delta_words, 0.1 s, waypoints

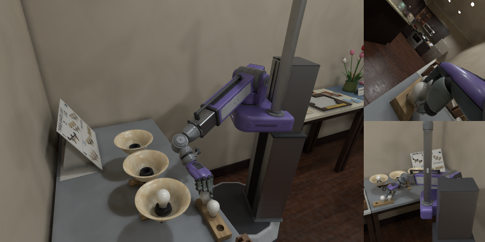R 106 650 662, 14 92 -37, 63 -37 -68, 25, tips 15 14 122, 15 73 123, 7 36 86, -8 32 78, -18 32 70. Base. Camera 726, 1 44 90, 100 -1 0

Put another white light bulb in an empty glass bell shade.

R away 1 tipleft 1 close 17t502518496i503479496m500498496r500499497l502499496 B500501500
